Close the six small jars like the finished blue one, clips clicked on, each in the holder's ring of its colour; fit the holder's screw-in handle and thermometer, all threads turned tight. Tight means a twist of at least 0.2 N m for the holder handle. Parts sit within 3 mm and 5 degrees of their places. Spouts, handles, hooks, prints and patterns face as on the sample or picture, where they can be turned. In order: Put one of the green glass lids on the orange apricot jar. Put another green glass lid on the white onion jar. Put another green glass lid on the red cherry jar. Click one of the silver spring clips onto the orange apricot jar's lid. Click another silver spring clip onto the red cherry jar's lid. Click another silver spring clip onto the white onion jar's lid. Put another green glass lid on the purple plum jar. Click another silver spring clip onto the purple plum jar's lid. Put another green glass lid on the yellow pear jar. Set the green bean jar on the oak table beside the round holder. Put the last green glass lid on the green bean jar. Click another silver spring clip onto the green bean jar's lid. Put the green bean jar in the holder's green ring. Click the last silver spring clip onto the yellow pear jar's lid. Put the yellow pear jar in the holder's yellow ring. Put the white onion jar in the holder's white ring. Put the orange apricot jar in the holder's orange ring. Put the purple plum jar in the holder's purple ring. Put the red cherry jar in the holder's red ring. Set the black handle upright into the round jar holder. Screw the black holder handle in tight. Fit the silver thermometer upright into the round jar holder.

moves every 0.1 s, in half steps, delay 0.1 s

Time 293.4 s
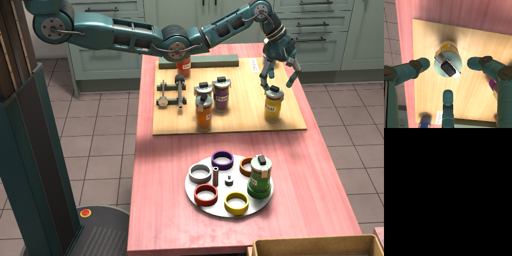C538 R559697568500600500404500528068t500458652i538522652m464521652e481660562

R497498501500480500500
hold
hold
R500500500501500498500
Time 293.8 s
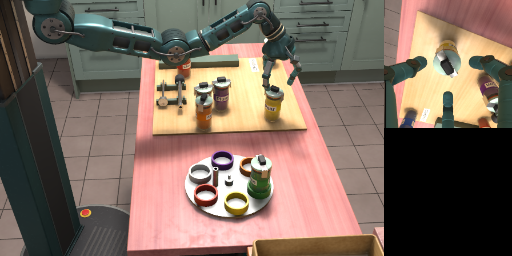C538 R559696569500600500401500513073t500455652i539522653m461522652e480662561

hold
hold
R503534499501500503500
R503568499
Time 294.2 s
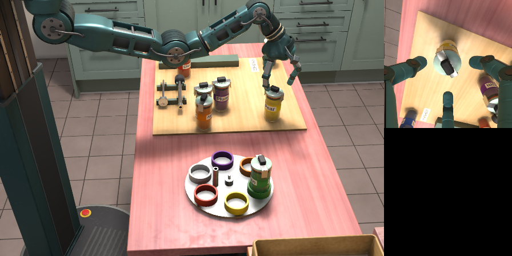C538 R559696569501600500401501513073t500455652i539522653m461522652e480663561

R501572498
R500558500
R500538500
R500524500
